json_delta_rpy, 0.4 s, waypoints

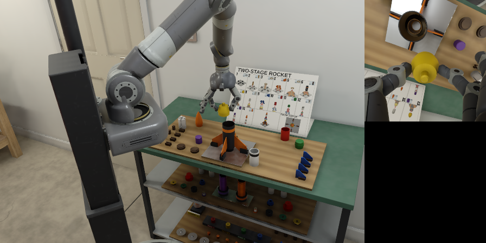R 508 231 210, 1 1 -100, -85 53 0, 46, tips 0 -36 176, 30 96 176, 0 33 178, -30 105 172. Base. Camera -65 -970 912, 26 83 -50, 94 -34 -9

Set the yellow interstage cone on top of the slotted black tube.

{"arm": {"position": {"x": -12.7, "y": -69.9, "z": 10.0}, "rotation": {"roll": -0.3, "pitch": 0.4, "yaw": -17.8}, "grip": 0.21, "thumb": {"thumb_x": 0.0, "thumb_y": 10.3, "thumb_z": -2.8}, "index": {"index_x": 0.0, "index_y": -1.4, "index_z": 0.7}, "middle": {"middle_x": 0.0, "middle_y": -14.8, "middle_z": -3.7}, "ring": {"ring_x": 0.0, "ring_y": 3.8, "ring_z": -1.9}}, "base": {"forward": -0.1, "left": 0.0, "turn_left": 0.0}}
